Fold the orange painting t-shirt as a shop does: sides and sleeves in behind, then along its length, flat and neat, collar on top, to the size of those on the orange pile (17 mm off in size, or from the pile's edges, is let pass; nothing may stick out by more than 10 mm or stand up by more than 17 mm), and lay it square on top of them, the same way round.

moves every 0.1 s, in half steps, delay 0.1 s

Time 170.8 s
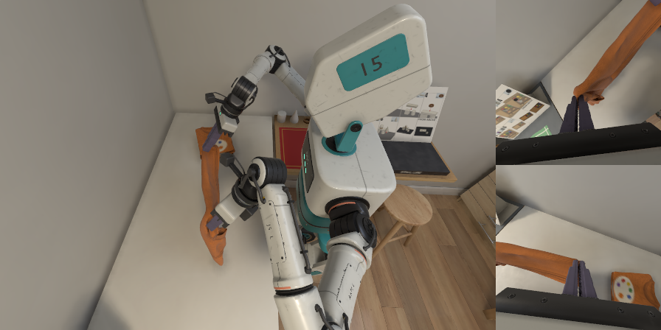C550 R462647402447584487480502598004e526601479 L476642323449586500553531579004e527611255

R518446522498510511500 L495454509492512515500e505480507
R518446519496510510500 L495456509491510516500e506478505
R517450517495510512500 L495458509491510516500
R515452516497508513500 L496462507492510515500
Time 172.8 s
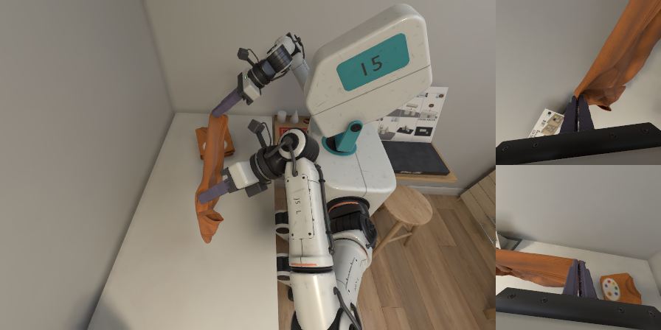C550 R472617411426567492496508600004e541593486 L473618328426567500553559562004e528602259

hold
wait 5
R507502501501502499500 L508504499500500497500
R516506503503502497500e508490497 L516508500
R520508502504502496500 L518512500498500496500
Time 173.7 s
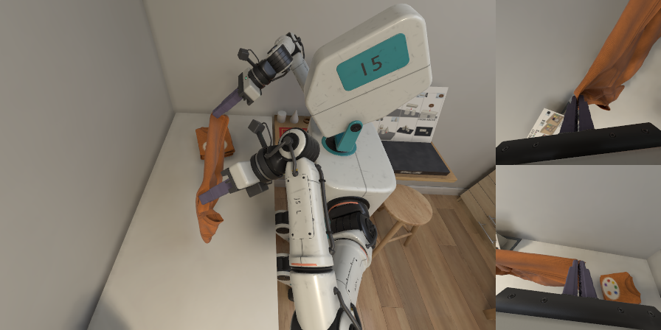C550 R474618412427568494497506600004e541592486 L474619328426568500553558562004e528602259

R520508502502502494500 L520514499500500494500
R516512500502500494500 L517518499501500493500
R516514500501500493500 L514520499500500494500
R513518501501502493500 L513526501498500493500
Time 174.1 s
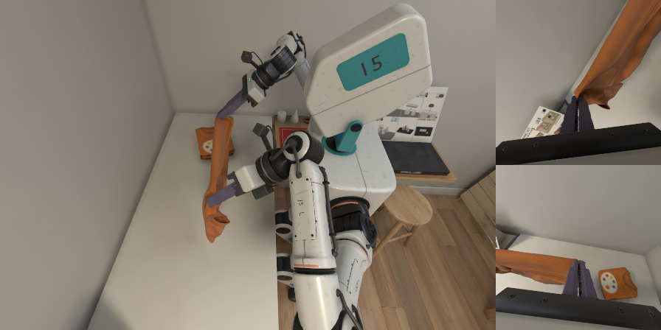C550 R477620412429570495498505600004e542592486 L478622328429571500555556562004e528603259

R510520501501500493500 L511530499498500493500
R500524500 L501530499e504508493
R490524499500500497500 L489530501500502497500e504510493
R479526500 L477528501
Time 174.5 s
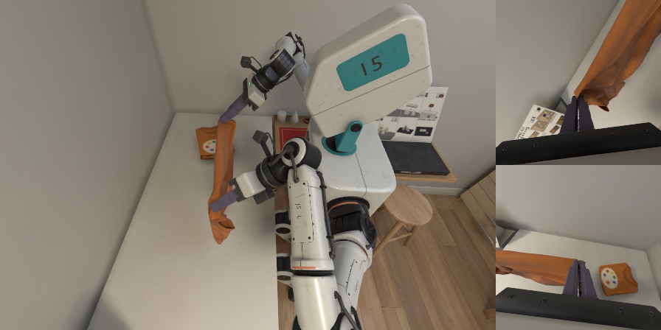C550 R478625412432573495498505600004e541593486 L479628328432573499558554561004e528604258

R469528502 L469530499501500499500
R466528502499500499500 L466530499501500499500
R467528501 L467530501
R467530501500500497500 L469530502499500499500
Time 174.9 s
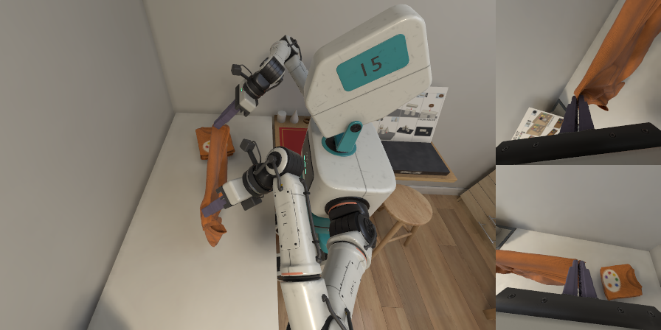C550 R472631412433574495498505600004e538596486 L472635328433575500559552562004e527608257

R467530501 L470530500
R467530501 L467530501
R469532499500500500500e487508497 L469530499501500499500
R469532499 L469532499
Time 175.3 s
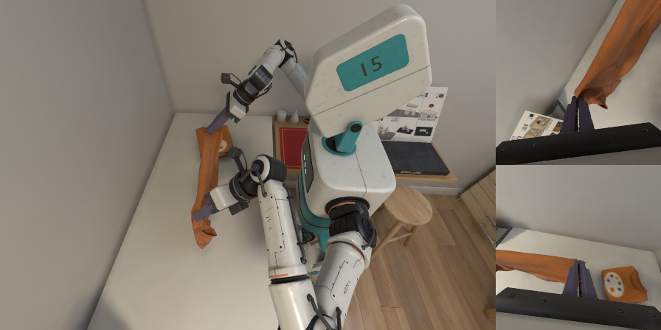C550 R465638412434575495498505600004e534599485 L465642328434575499559552561004e524611258

R469532502500500497500 L467532501
R469530502 L467530501499502499500
R467530501 L467530501500502497500
R469530499500502500500 L470530500
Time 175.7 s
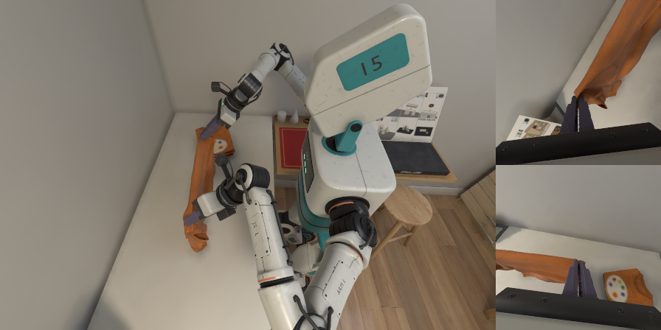C550 R457645412436576495498505600004e531602484 L458649328435576500560551561004e522614258

R470530500 L470530500500500500500
R472530502500500497500 L470528500499500499500
R472528502 L472528502
R473526500 L473528500501500499500
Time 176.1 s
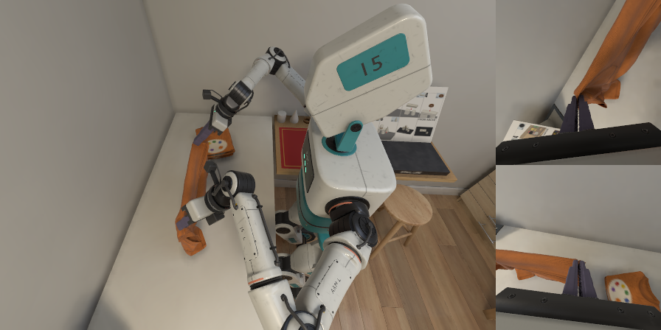C550 R451652412437577495498505600004e527605483 L451656328437577500561550561004e519617259

R473526500500500500500 L474526499
R473526500 L476524500
R476524500501500499500 L476522500499500499500
R479520500 L479522500
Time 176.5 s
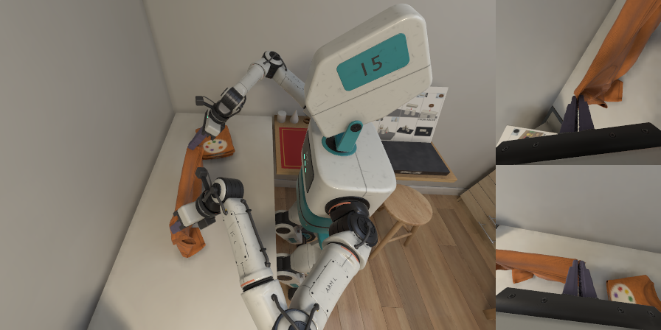C550 R445658412437578495498505600004e524608481 L445662328437578500561549562004e517620260

R480520501 L479520500e495500506
R482520500499500499500e494504495 L480518501
R483518501 L482516500501500499500
R484514500 L484516500
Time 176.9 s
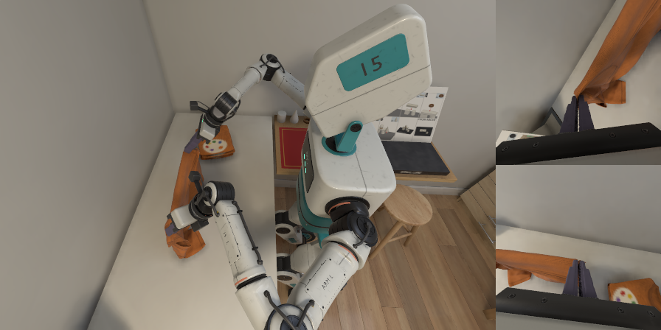C550 R440662412438578495498505600004e521610479 L440666328438578500562549562004e515620261

R486514501 L487514499
R492508501 L492508501
hold
hold
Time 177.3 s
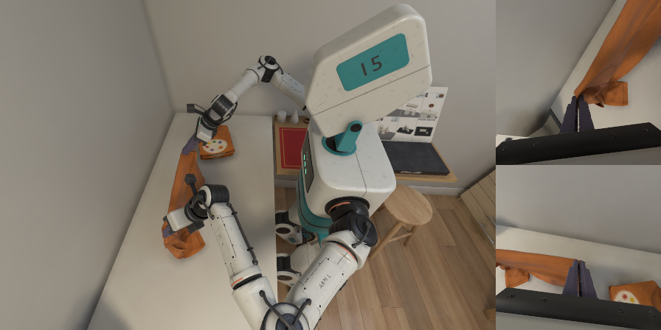C550 R438665412438578495498505600004e520611479 L438669328438579500562549562004e514622262

hold
hold
hold
hold
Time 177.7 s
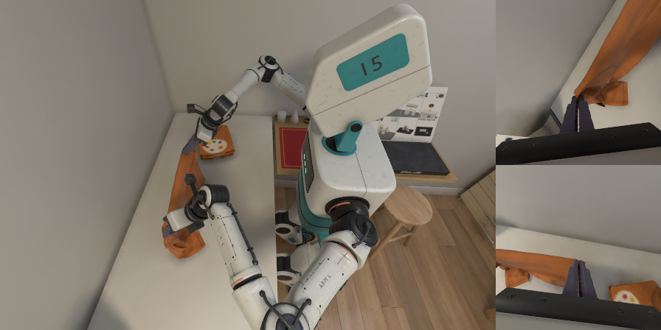C550 R438665412438578495498505600004e520611479 L438669328438579500562549562004e514622262

hold
hold
hold
hold
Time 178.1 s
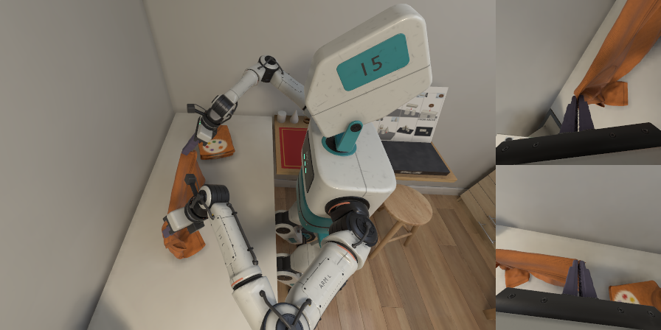C550 R438665412438578495498505600004e520611479 L438669328438579500562549562004e514622262

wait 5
R492512501 L490510499
R480524501 L479522500
R473532500 L472532502
R469534499 L467534501
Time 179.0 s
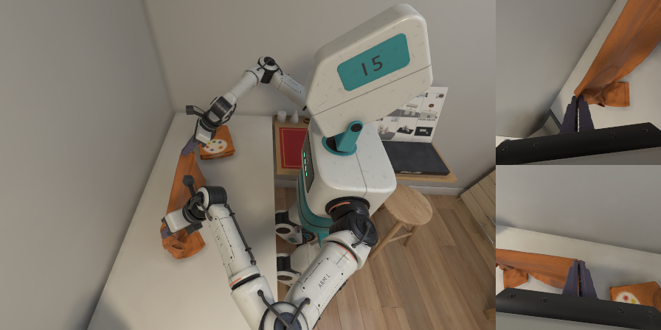C550 R436667412438579495498505600004e519613478 L436671328439579500562548562004e513623263

R465540501 L465538501500502500500
R462544501 L459542501
R460548500 L456544501
R459550501 L455546500
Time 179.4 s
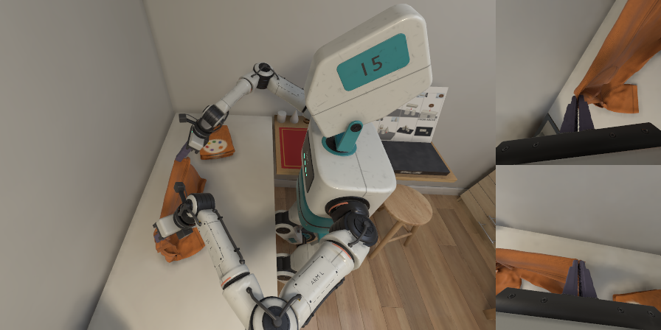C550 R427678412439579495498505600004e514619474 L426681328439579500563548561004e509627266

R457552500 L455546500
R456552501 L455546500
R456552501 L455546500
R456550501e480526469 L457546500
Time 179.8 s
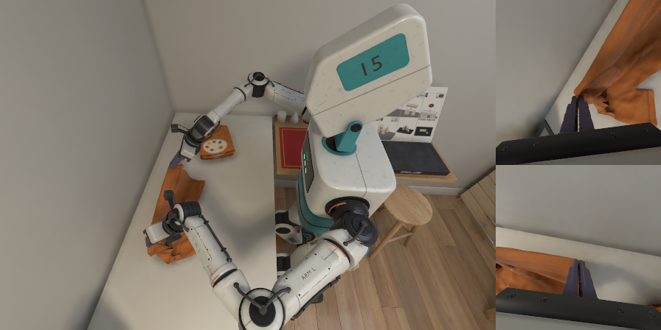C550 R419688412439579495498505600004e511625470 L417690328439579500562548561004e506631270

R457548500 L459542501
R462544498 L460538500
R465540501 L465536501
R469536502 L469532502e487504523
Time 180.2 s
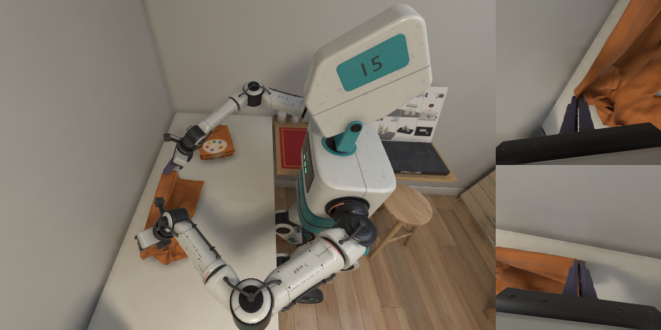C550 R408700412439579495498505600004e506633462 L407701328439579500562548561004e501637277

R473530500 L473526500
R477524499500500500521e494510489 L479520500500500500521e489486522
R486514501e494512486 L487512499500500500500e495480514
R492502501500502500536e497510492 L493496499500500503536e496486507
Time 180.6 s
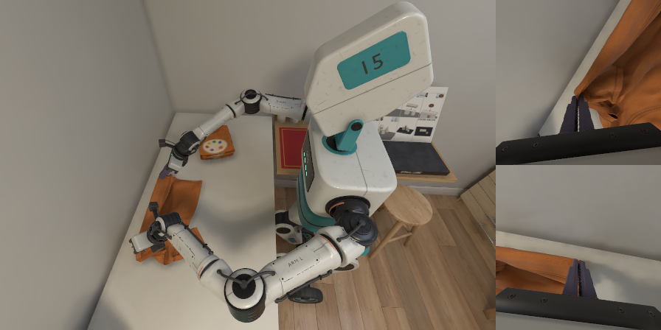C550 R403706412439579494498505600004e504637457 L401707328439579500562548561004e498635282

R496494499 L497496500e500488503
R494494500 L496496502500500500500e496490507
R494496500 L494496500e498488509
R497496500 L497496500e496490507
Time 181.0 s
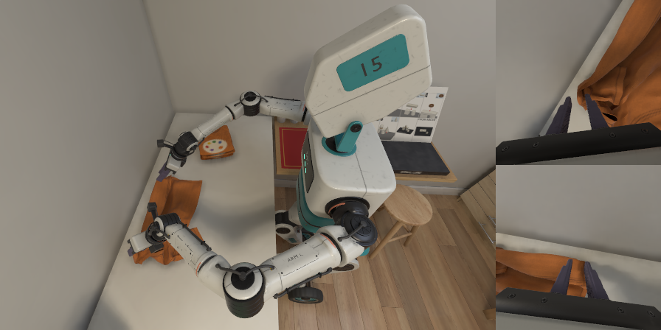C550 R401706412439579495499505600040e504637456 L400706328438579500562549562040e498633282

R503486500503496500500 L504486498504494498500e503488497
R508474499504494498500 L511474499510486498500
R514474502505494497500 L516472500514482496500
R511470502507492495497 L514472502514482496497
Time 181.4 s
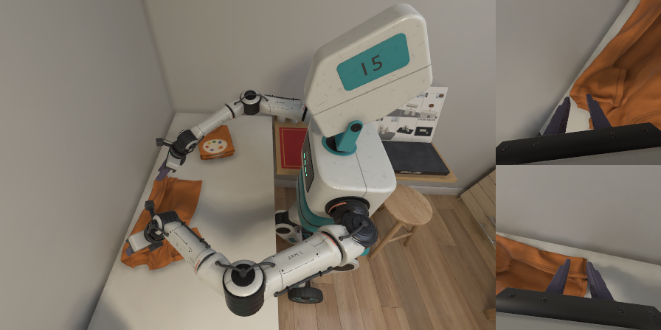C550 R402703412439579495496504600040e504636457 L401703328439579500559546566040e498630282

R511470502507492495500 L513472501514482496500
R514472502507492495500 L514472502514482496500
R514474502507492495500 L516474500514480496500
R514476502505490494500 L518476500514480496500
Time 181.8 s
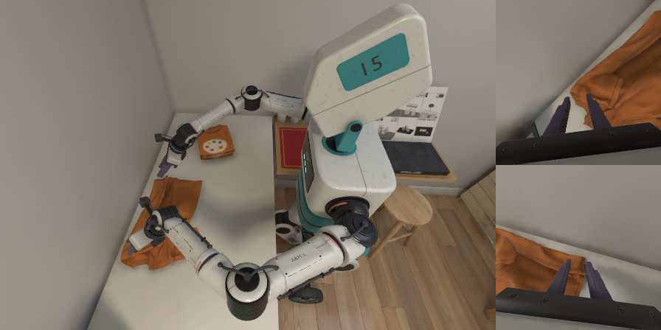C550 R405695412442581495489498599037e505630459 L405695329441581500548535580037e500627280

R514480502507490495500 L517480502515480495500
R516484500507490495500 L519482503515478495500
R517488502507488495500 L520486502515476495500
R516488503507488495500 L520488502515476495500
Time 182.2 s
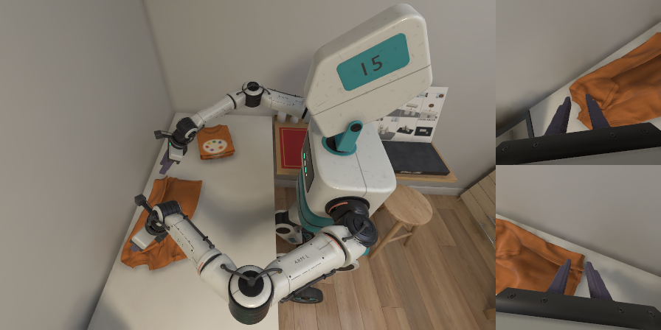C550 R409691412446584495481493598037e506628460 L409691329444583500535523591037e501625278

R517488502508488494500 L520490502517476493500
R518490500509486492500 L521492503517474493500
R517492502509484492500 L524492503515472492500
R519492503508484494500 L523490504515472492500e503488500
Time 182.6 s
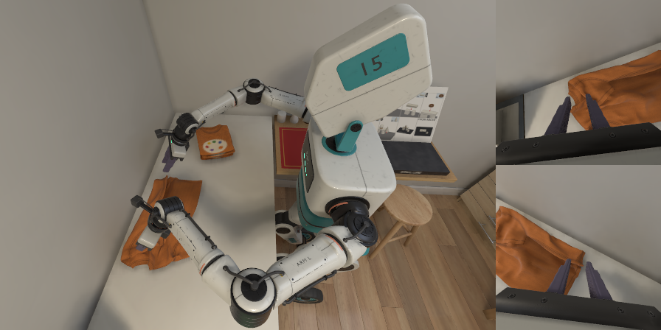C550 R412689413449586495472489595037e507626461 L413689329447585500519512597037e502625277

R519490503510484495500 L523492504516472491500e503488500
R520492502511484494500 L526492504516472491500
R520494502511484491500 L526492504516470491500
R520494502509484492500 L526494504516470491500
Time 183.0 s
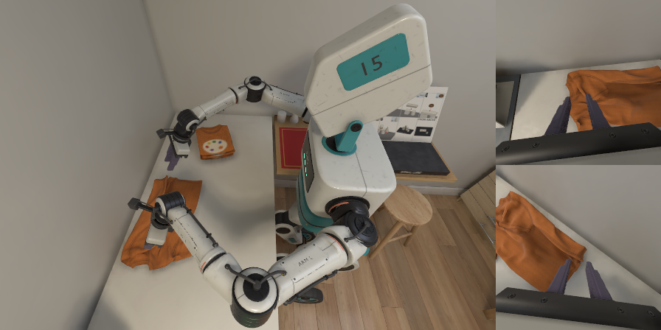C550 R417687414455589496458483589037e507624462 L419687330453589500495497600037e503623276

R519492503509482492500 L526496504514468491500
R519494503509482492500 L526494504514468491500
R520496502509482492500 L526496504514468491500
R520496502509482492500 L526496501514468491500
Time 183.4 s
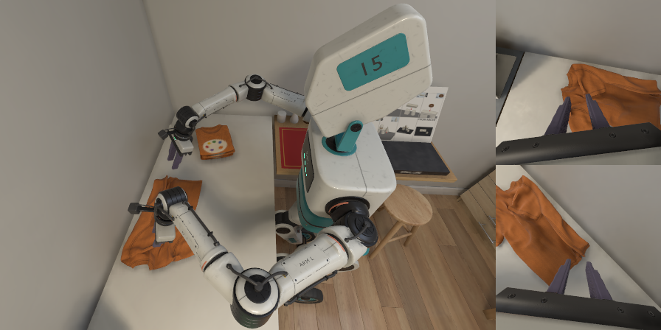C550 R421686414460592497445479581037e508622462 L425686332460591500470487594037e503622276

R521496500508482491500 L526496504512468489500
R521498500508482491500 L526498504512468489500e501492501
R520500504508482491500 L524500506512468489500e503492500
R520500502506482490500 L523500504511468491500e500494503
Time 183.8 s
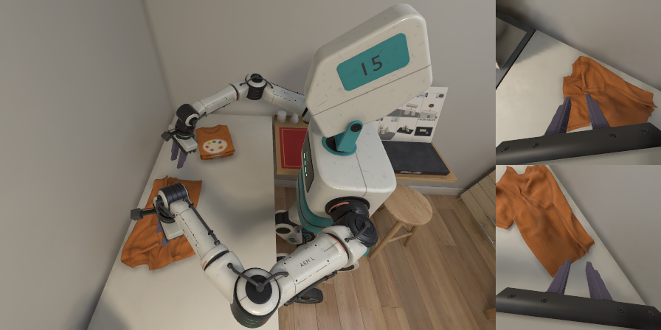C550 R425685414466594498435478572037e508621462 L430685332466594500449482584037e503621276

R520500502506482490500 L523500504511468491500
R520502502506482490500 L524502506509468490500
R519504503505482491500 L523504504508468491500
R519506503505482491500 L523508504508470491500
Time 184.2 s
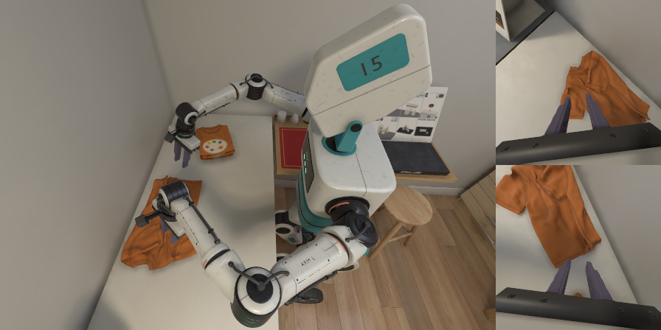C550 R430685415474597498422480559037e508621462 L436685333473596500426480564037e503621277

R520508502505482491500 L523510504508470491500
R518510500505484491500 L521510503507468493500
R518510500505484491500 L520510504505470491500
R520510502504482490500 L520510504505470491500
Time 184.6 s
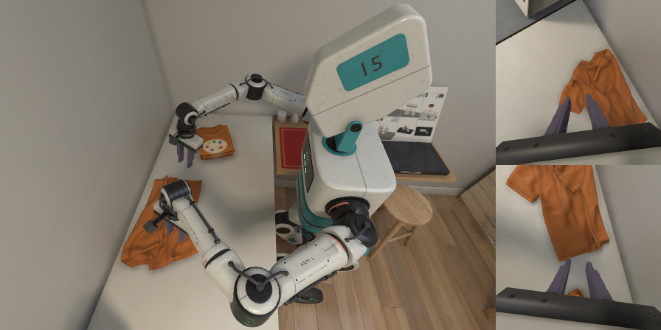C550 R434687415480598499415483549037e508622462 L440687334479598500413481546037e503621277

R520512502502482491500 L520512504505470491500e499496504
R517514502502484491500 L520512504505472491500
R517514502502484491500 L517512505504472493500
R516514500502484491500 L519514503504472493500
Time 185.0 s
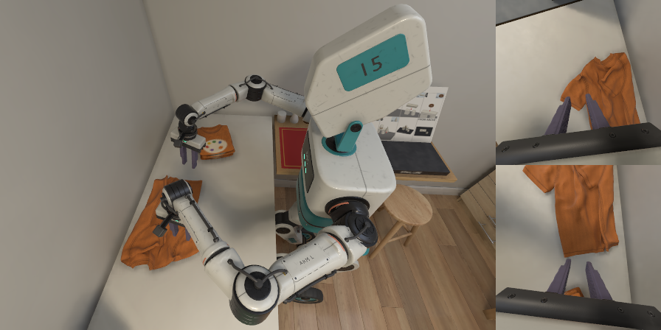C550 R438689416486599499408488537037e507623462 L445689335485599500404486524037e503621278

R516514500502486491500 L519514503504474493500
R517514502501486490500 L517514502504474493500
R517514502501486490500 L516516503502474491500
R514516502502486491500 L517516505501476493500
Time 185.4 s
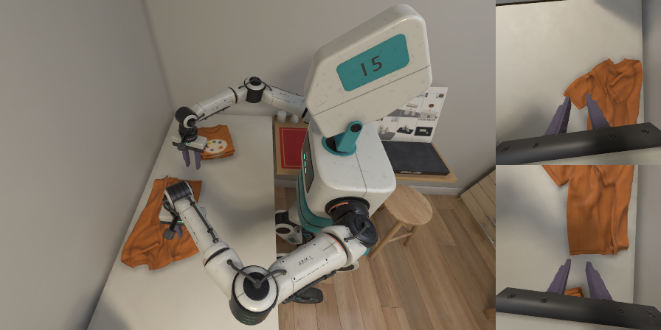C550 R442693416493600499403494525037e507625461 L449693336491600500400491503037e502623278

R514516502501486493500 L517514505501478493500
R513512501501488493500 L514512502502478494500
R508506499501492496500 L507508501
L501504501501496499500
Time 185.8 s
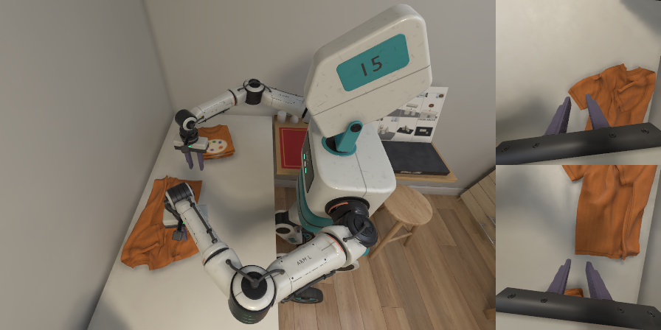C550 R445696417499600500401499515037e506627461 L452696337496600500401496484037e502624278

hold
hold
R499504499 L500504500500498500500
R497510497500498500500 L501508501499494499500
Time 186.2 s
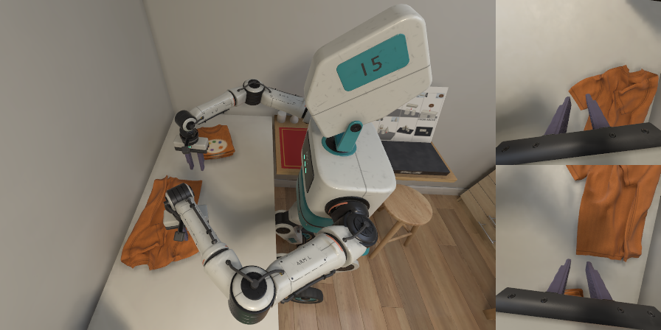C550 R445696416500600500401500514037e506627460 L453696337497600500402497483037e502624278

R494516495500496500500 L503514503499490499500
R491520495500496500500 L502520504501488499500
R491524492500494500500 L502526504501484499500e496506504
R491530489500494500500 L502530504500482497500e495504509
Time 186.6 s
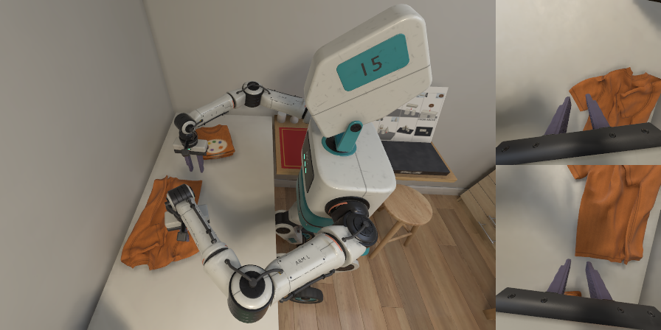C550 R444700415500600500401500511037e505629458 L453700338498600500403498474037e501626279

R491536492500494500500 L503534505500482497500
R490538494499494501500 L503538505500482497500
R493540493499496501500 L500540503501482499500
R496542496 L499540501500484500500
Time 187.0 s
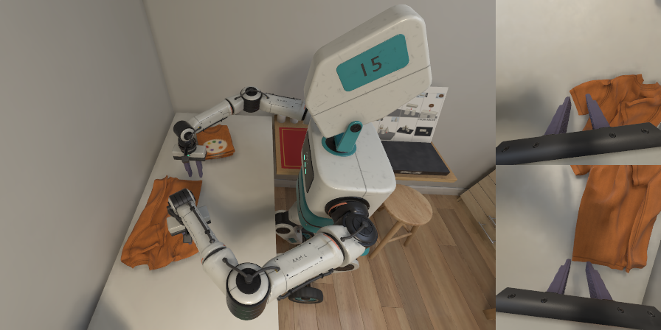C550 R442708413500600500400500506037e504634455 L454708339500600500408500461037e499629281

R499540499500498500500 L501540501500488500500
R500538500 L501538501500490500500
R500534500 L500534500500492500500
R499528499 L500528500
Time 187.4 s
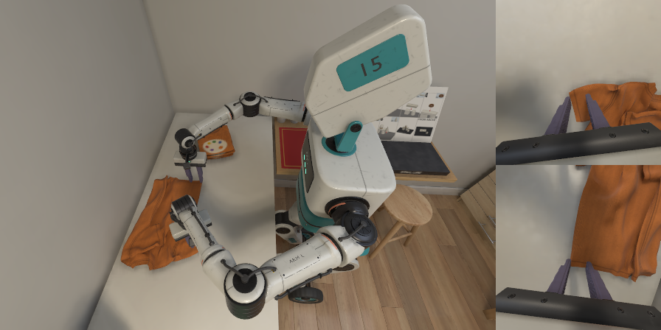C550 R442717413500600500400500505037e503639454 L454717339500600500412500452037e499633282

R500520500 L500522500500496500500
R500514500500500500495 L499514499500496500495
R497508500 L499506499
R497504500500500500490 L497502497500500500490
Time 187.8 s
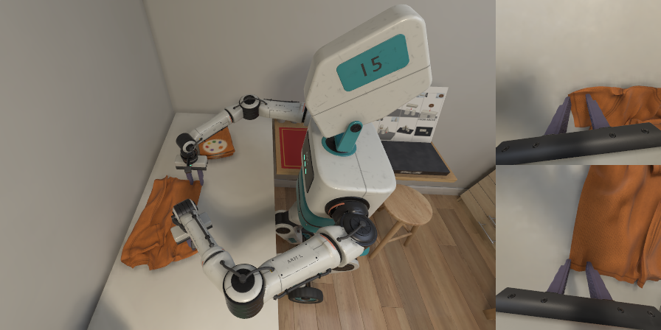C550 R442720413500600500400500505037e503640454 L453721339500600500413500450037e498635282

R496504499 L494504498
R494504500500500500496 L496504499500500500496
R494504500 L496502499
R496504502500500500496 L496502496500502500496
